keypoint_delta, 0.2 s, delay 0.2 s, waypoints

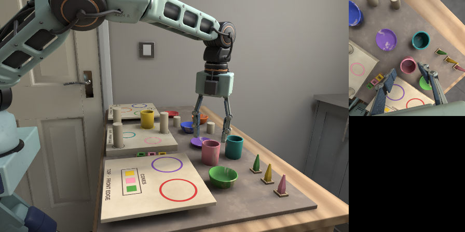R 115 254 648, -1 100 1, 92 1 -39, 72. Base. Camera 366, 1 30 95, 100 -2 0

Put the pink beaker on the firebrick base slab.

R502502500497501502505499497 B500499500
